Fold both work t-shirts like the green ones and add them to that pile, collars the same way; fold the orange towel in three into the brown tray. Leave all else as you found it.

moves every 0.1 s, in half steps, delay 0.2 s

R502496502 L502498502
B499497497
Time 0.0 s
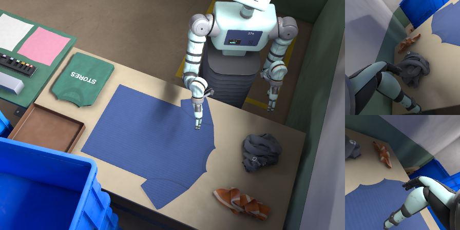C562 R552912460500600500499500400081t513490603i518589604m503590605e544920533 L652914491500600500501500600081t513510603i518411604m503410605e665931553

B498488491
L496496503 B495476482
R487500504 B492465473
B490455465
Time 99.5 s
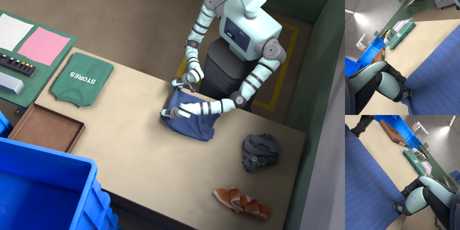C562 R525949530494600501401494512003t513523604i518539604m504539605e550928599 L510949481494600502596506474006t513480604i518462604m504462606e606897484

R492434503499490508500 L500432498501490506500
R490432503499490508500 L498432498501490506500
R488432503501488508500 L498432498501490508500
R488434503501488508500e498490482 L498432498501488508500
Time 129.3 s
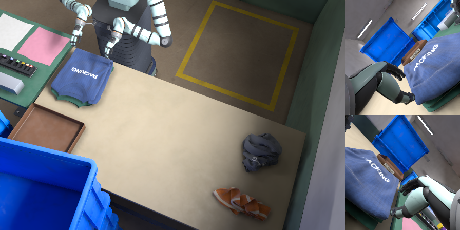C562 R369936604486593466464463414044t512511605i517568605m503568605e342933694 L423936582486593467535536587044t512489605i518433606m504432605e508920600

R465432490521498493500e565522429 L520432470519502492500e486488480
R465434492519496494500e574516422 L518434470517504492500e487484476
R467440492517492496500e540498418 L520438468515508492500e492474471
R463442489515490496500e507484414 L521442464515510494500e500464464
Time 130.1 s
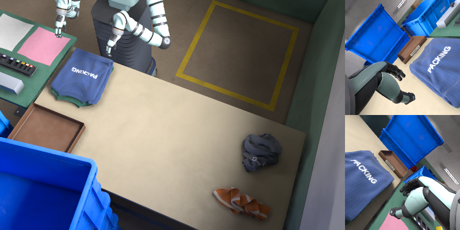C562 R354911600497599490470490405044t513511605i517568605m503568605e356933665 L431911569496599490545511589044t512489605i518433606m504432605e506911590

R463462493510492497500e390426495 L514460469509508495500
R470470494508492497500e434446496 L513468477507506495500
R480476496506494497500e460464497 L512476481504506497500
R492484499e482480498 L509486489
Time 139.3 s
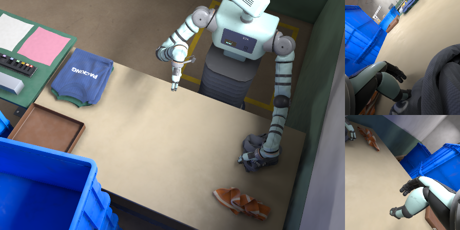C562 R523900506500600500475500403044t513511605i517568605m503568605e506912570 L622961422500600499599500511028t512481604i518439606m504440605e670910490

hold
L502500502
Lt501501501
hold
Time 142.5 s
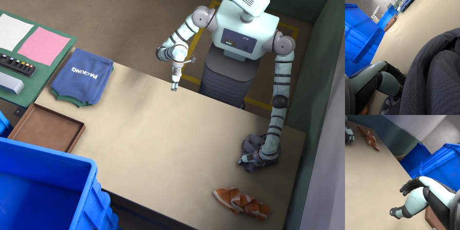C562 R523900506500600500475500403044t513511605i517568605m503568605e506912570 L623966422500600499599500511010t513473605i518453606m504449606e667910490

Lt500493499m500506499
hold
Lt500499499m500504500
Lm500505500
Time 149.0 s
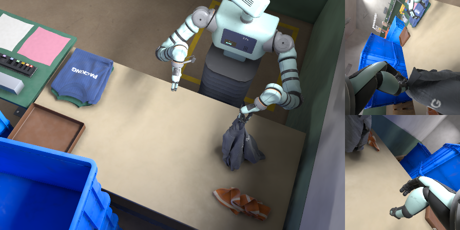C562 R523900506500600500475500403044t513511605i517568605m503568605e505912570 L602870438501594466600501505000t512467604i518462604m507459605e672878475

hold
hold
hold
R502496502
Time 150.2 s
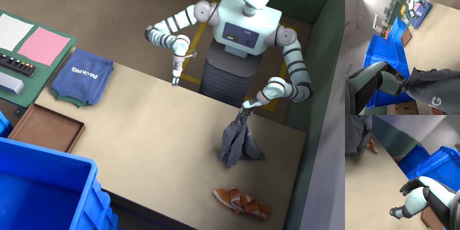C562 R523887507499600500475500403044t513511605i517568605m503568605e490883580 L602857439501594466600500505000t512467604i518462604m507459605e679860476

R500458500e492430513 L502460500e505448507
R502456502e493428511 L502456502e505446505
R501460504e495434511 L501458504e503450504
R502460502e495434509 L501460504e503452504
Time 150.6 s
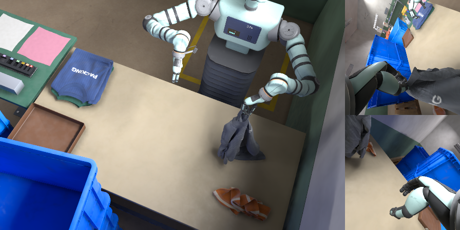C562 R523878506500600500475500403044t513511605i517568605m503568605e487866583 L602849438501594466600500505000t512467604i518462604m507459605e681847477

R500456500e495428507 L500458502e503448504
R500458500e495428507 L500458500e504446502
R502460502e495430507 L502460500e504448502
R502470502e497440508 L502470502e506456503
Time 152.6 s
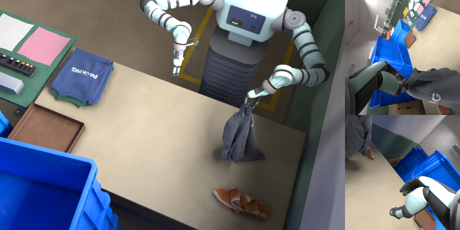C562 R523865506501600499475500403044t513511605i517568605m503568605e485835588 L602835438501594466600500504000t512467604i518462604m507459605e684825479

R492488503496500487500 L492474513492504501500
R491488505496502485500 L490468513490504501500
R489486505494502481500 L488464515488504501500
R487486504493500479500 L486458516486506500500
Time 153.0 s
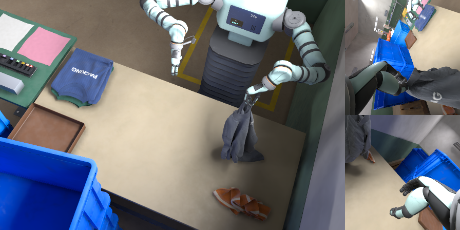C562 R522863506509600498475500403044t513511605i517568605m503568605e484835591 L601831440500592461600501502000t512467604i518462604m507459605e684824479

R487486504493500477500 L486454518484506500500
R487486506493502475500 L485454520482506502500
R489484507493502473500 L485452520482508502500
R489484505491502473500 L486450518482508502500
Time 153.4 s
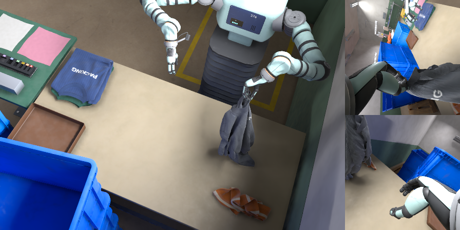C562 R519861507526596493474500403044t513511605i517568605m503568605e484835598 L597822442498587451600501498000t512467604i518462604m507459605e682820479

R491484505491502473500 L486450518482506500500
R493484505493502473500 L488452519482506500500
R493484505491502473500 L490452519482508502500
R496484503491502473500 L490452517482508502500
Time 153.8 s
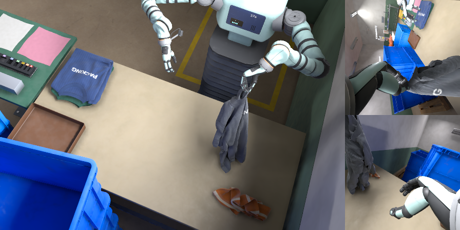C562 R517858507545588487472500404044t513511605i517568605m503568605e484836605 L593812446495579439600500493000t511467604i518462604m507459605e679815479

R498484504491502473500e504524513 L490450517482506502500
R500486504491502473500e507532511 L492452517481506504500
R500486504491504475500 L492452517481508504500
R500484504491504475500 L492452517481508504500
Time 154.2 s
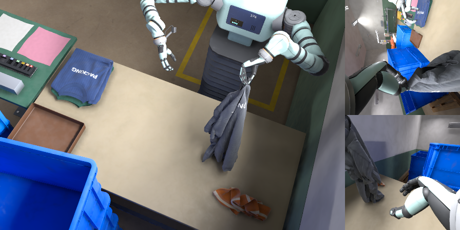C562 R516854508563576481471500404044t513511605i517568605m503568605e485839609 L590801449491570429599500487000t511467604i518462604m507459605e676811479

R501486504491504473500 L492454517483506504500
R501486504489504472500 L494454515483506504500e484494500
R501488506489502474500 L494452515481506504500
R503488506491502475500 L494452515481506506500
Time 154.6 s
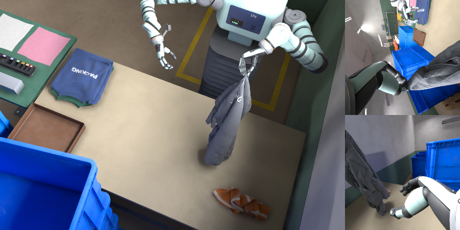C562 R516851508576560474468500405044t513511605i517568605m503568605e486845612 L587791452485560422598501482000t511467604i518463604m507459605e674807479

R505486507491504475500 L494454513483508506500
R505486507491504475500 L496456514483506504500
R505488507491502475500 L496458514483506504500
R503488506491502479500 L499462512485506504500
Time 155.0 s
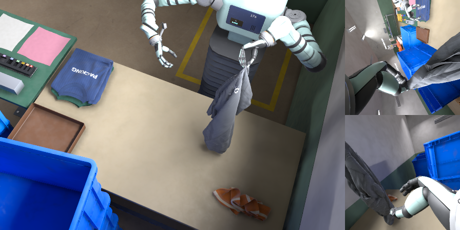C562 R517848509585542468465500406044t513511605i517568605m503568605e489852615 L585781454479549415597501476000t511467604i518463604m507459605e671805480

R503490504492502481500 L499466510488506503500
R505492505494502483500 L499470510488504503500
R503492504496502487500 L501474508490504503500
R503492504497502490500 L501480506494502503500
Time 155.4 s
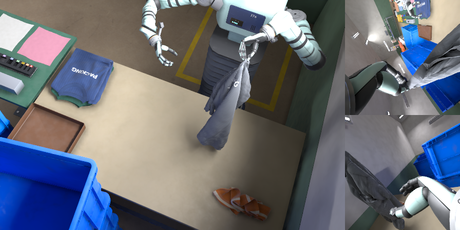C562 R517846509590525465464500407044t513511605i517568605m503568605e492859616 L583774456474539412596500472000t511467604i518463604m507458605e670803480

R506494503497502492500 L503484504494502503500
R506494503
hold
L504496502
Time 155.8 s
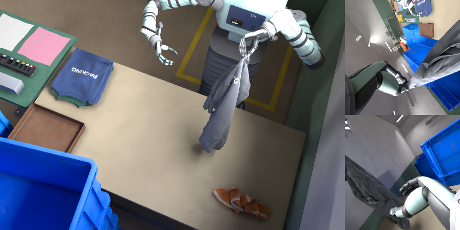C562 R517845510591518463462500407044t513511605i517568605m503568605e493862617 L583770457472534410595500470000t511467604i518463604m507458605e669802480

hold
hold
hold
L506498503
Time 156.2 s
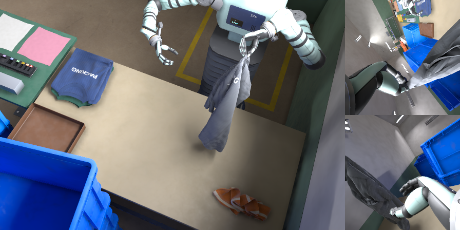C562 R517845510591518463462500407044t513511605i517568605m503568605e493863617 L583770457472534410595500470000t511467604i518463604m507458605e669802480

R506498501 L508498503
hold
R504496502
hold
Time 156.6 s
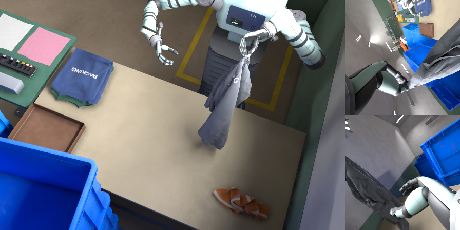C562 R517845510591518463462500407044t513511605i517568605m503568605e493863617 L583770457472534410595500470000t511467604i518463604m507458605e669802480

hold
hold
hold
hold
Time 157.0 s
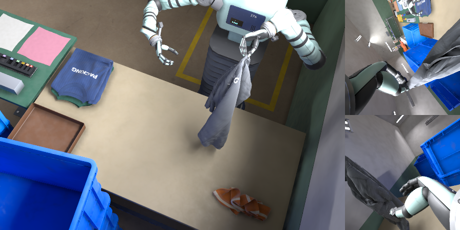C562 R517845510591518463462500407044t513511605i517568605m503568605e493863617 L583770457472534410595500470000t511467604i518463604m507458605e669802480

hold
hold
hold
hold
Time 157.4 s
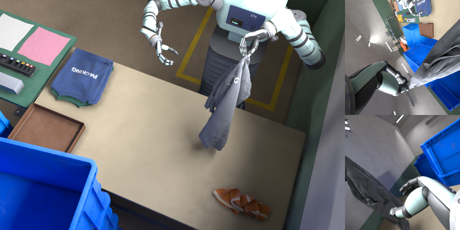C562 R517845510591518463462500407044t513511605i517568605m503568605e493863617 L583770457472534410595500470000t511467604i518463604m507458605e669802480

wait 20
R505490493t500496500i500504500m500504500
R508480483t500495500i500505500m500505500
R511474475m500505500
R514468467
R517464460 L506496501500500500500
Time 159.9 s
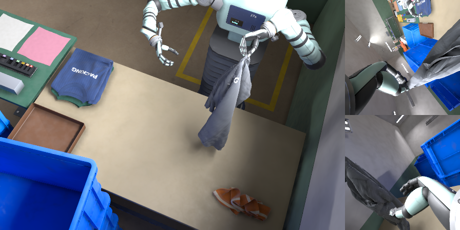C562 R518843508591518463463500407050t512509605i517571605m503570605e492861615 L583770457472534410595500470000t511467604i518463604m507458605e669802480

R522460454500500500500
R526458453
R528458453
R532462454
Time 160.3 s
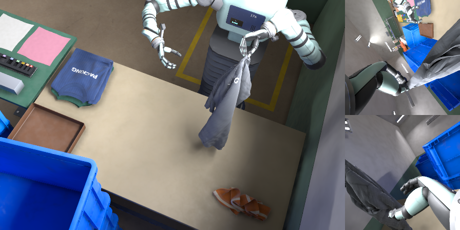C562 R521836499591517464463500407054t512506605i517573605m503573605e489856605 L583770457472534410595500470000t511467604i518463604m507458605e669802480

R536466456
R537468458
R539472460
R543476463
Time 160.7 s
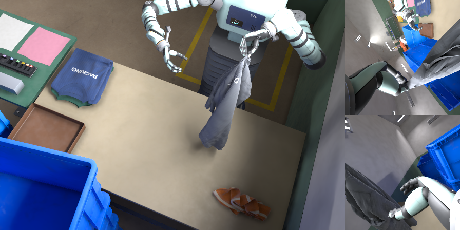C562 R527829488591518464463500407054t512506605i517573605m503573605e487851593 L583770457472534410595500470000t511467604i518463604m507458605e669802480

R545478463
R547482465
R549484466
R552484468
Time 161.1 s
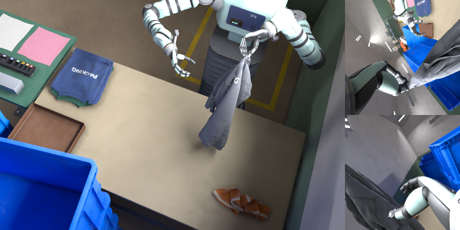C562 R536824479591517463463500407054t512506605i517573605m503573605e488846582 L583770457472534410595500470000t511467604i518463604m507458605e669802481

R552486470e518500450
R547490476
R543494481
R534494486
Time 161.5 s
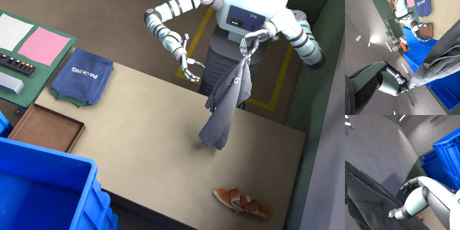C562 R547821471591518463463500407054t512506605i517573605m503573605e491844572 L583770457472534410595500470000t511467604i518463604m507458605e669802481

R523494491 L501496504
R512496497
hold
hold
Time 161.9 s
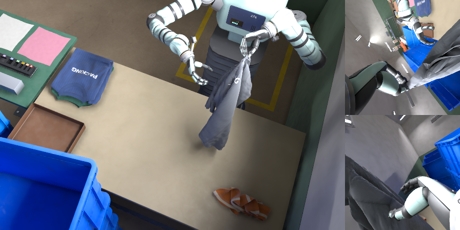C562 R554820467591518463463500407054t512506605i517573605m503573605e494845566 L584770457472534410595500470000t511467604i518463604m507458605e669802481

hold
hold
R502498502
hold
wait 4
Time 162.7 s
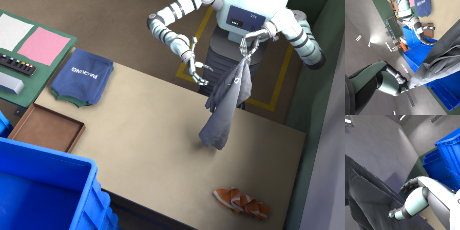C562 R554820467591518463462500407054t512506605i517573605m503573605e494845565 L583770457472534410595500470000t511467604i518463604m507458605e669802481

R510498499
R523498495
R533498492
R540498489
R542498487
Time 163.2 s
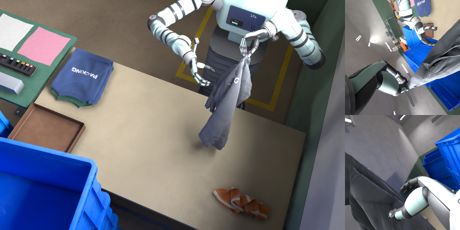C562 R557821466591517463462500407054t512506605i517573605m503573605e495845564 L583770457472534410595500470000t511467604i518463604m507458605e669802481

R540498489
R533498492
R525498495
R514498500
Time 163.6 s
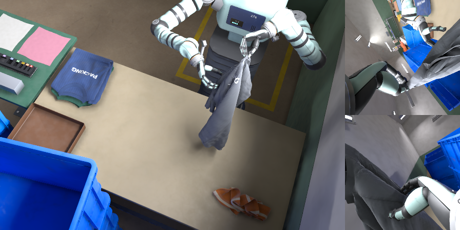C562 R566821463591518463463500407054t512506605i517573605m503573605e499846558 L584770457472534410595500470000t511467604i518463604m507458605e669802481

hold
hold
hold
R502496502
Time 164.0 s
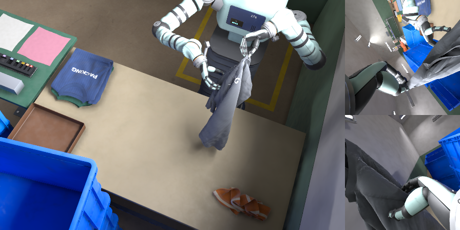C562 R568821462591518463462500407054t512506605i517573605m503573605e501847556 L584770457472534410595500470000t511467604i518463604m507458605e669802481

hold
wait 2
Rt500503500i500494500m500495500
hold
Rm500495500
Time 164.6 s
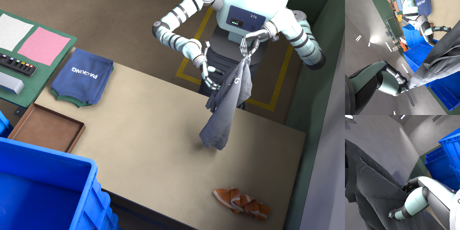C562 R568821462591518463462500407054t512506605i517573605m503573605e501847556 L584770457472534410595500470000t511467604i518463604m507458605e669802481

Rt500503500i500495500m500495500
Ri500495500m500495500
Rt500503500m500495500
Rt500504500i500496500m500495500
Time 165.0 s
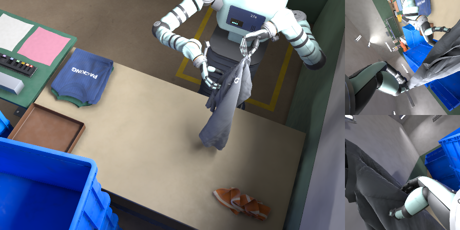C562 R568821462591518463462500407045t513509605i517566605m503567605e501847556 L583770457472534410595500470000t511467604i518463604m507458605e669802481

Rt500504500i500496500m500495500
Rt500505500i500496500m500495500
Rt500505500i500496500m500495500
Rt500505500i500496500m500495500
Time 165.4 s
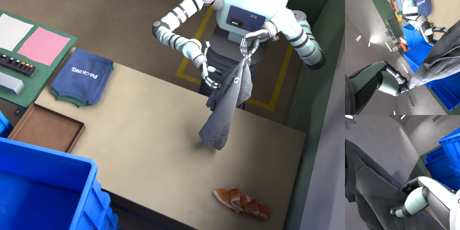C562 R568821462591518463462500407036t513513605i517561605m503561605e501847556 L584770457472534410595500470000t511467604i518463604m507458605e669802481

Rt500506500i500496500m500495500
Rt500506500i500496500m500495500
Rt500506500i500496500m500495500
Rt500506499i500496500m500495499
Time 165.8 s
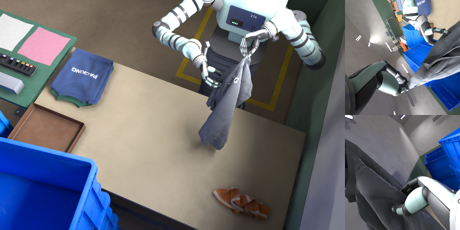C562 R568821462591518463462500407025t513518605i517556605m503555605e501847556 L584770457472534410595500470000t511467604i518463604m507458605e669802481

Rt500506499i500496500m500494499
Rt500506500i500495500m500495500
Ri500495500m500496500
Rt500504500i500495500m500496500
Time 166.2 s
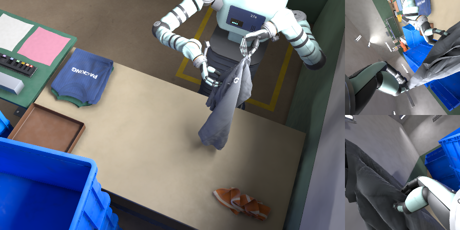C562 R568821462591518463462500407013t513525604i517552605m503549605e501847556 L584770457472534410595500470000t511467604i518463604m507458605e669802481

Rt500505500i500495500m500495500
Rt500506500i500495500m500495500
Ri500495500m500495500
Rt500507500i500494499m500495500
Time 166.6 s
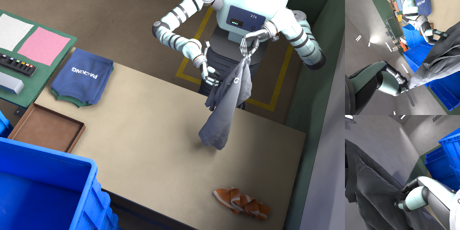C562 R568821462591518463462500407002t513530605i517546605m503544605e501847556 L584770457472534410595500470000t511467604i518463604m507458605e669802481

Rt500505499i500493498
Rt501517494i499490496m501494496
Rt503529488i498482492m501489494
Rt504537482i497478489m502486492
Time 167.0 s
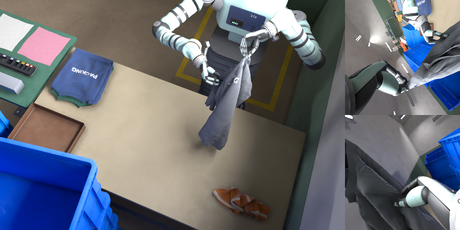C562 R568821462591518463462500407000t513530606i518544606m503542607e501847556 L584770457472534410595500470000t511467604i518463604m507458605e669802481

Ri498477488
hold
hold
hold
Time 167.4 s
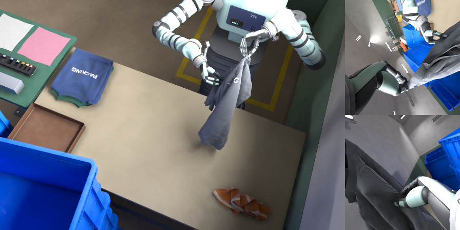C562 R568821462591518463462500407000t513531606i518543606m504542607e501847556 L584770457472534410595500470000t511467604i518463604m507458605e669802481

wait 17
R493494507
R483492510
R476488513 L501498504
R470484516 L502500502
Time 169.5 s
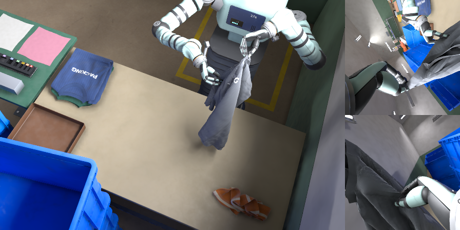C562 R567821462591518463462500407000t512531606i517542606m502541607e501846556 L584770457472534410595500470000t511467604i518463604m507458605e669802481

R463480520500498502500 L502502502
R461476521 L502502502
R459470521500500502500 L504504500
R457466521 L506508501
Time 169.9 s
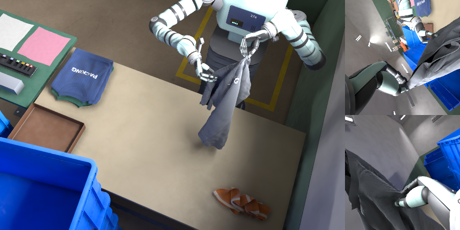C562 R560818465591518464463500407000t512531606i517542606m502541607e496843561 L584771457472534410595500470000t511467604i518463604m507458605e670802480

R461464519500500502500 L506510501
R466460518 L508510501
R472458515502500502500 L508510501
R478456513502500502500 L510512499500498500500
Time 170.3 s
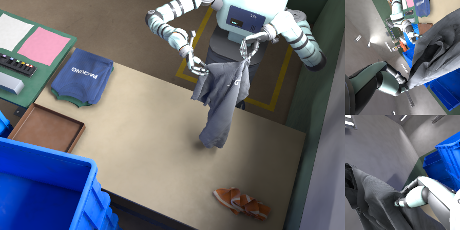C562 R551812469591519463463500407000t512531606i517542606m502541607e492838567 L584773456472534410595500470000t511467604i518463604m507458605e671804480

R485452510501500504500 L514514498
R487446508 L517518496
R489442509500500502500 L521522495
R491438509500500504500 L525522495
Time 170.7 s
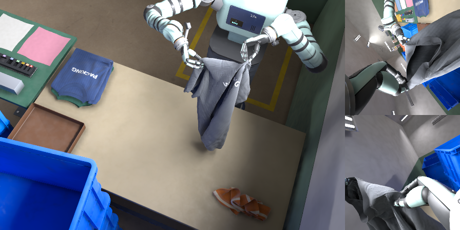C562 R545802472591522464463500407000t512531606i517542606m502541607e490832568 L586776456473534410596500471000t511467604i518463604m507458605e673807480

R493436507501500504500 L523526495
R495436505 L521530495
R498438504502500502500 L515532496
R501440504501500504500 L508532499
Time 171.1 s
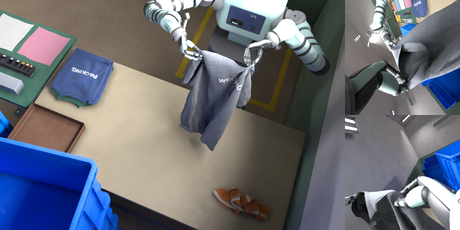C562 R542790473590524464463500407000t512531606i517542606m502541607e491823567 L590782454473534410596500471000t511466604i518463604m507459605e679811479

R510444501501502504500 L502538502
R517448496501502504500 L497542506
R523454493 L495544505e500540496
R529458493500500504500 L495542505
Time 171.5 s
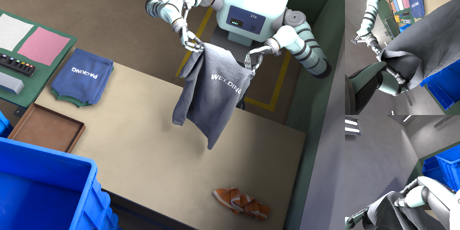C562 R542777473589527464463500407000t512531606i517542606m502541607e493814564 L592791453473534410596500471000t511466604i518463604m507459605e682817479

R529464493 L493538507
R525472493500500502500 L493534507
R521476496 L493524507
R516480498 L493518505
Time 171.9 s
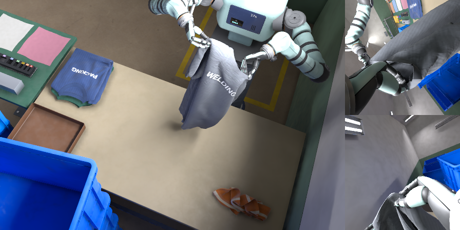C562 R548768470589530464463499407000t512530606i517542606m502541607e498806558 L590801454473534410596500471000t511466604i518463604m507459605e683826479

L495510505
R503494504500500502500
R501496504
hold
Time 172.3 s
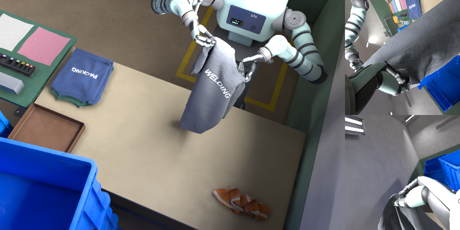C562 R551765469589530465463499407000t512530606i517542606m502541607e500804557 L589805455473534410596500471000t511466604i518463604m507459605e682828479

hold
hold
hold
hold
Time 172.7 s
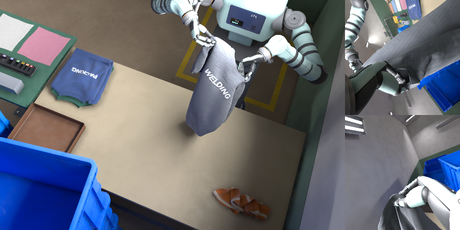C562 R551765469588531465463499407000t512530606i517542606m502541607e500803557 L589805455473534410596500471000t511466604i518463604m507459605e682828479

hold
hold
hold
hold
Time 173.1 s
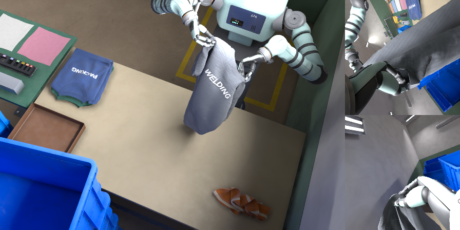C562 R551765469588531465463499407000t512530606i517542606m502541607e500804557 L589805455473534410596500471000t511466604i518463604m507459605e682828479

hold
hold
hold
hold
